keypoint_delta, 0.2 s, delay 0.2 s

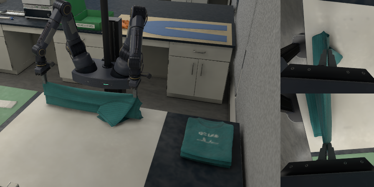R -637 941 1650, 0 100 0, -26 0 -97, 4. L -26 941 1484, 1 100 0, -26 0 -97, 4. Base. Camera 1128, 0 53 85, 100 0 0

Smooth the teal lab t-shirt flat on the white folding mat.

R507472527499499496501499505 L507471527502501506500500497 B500500500
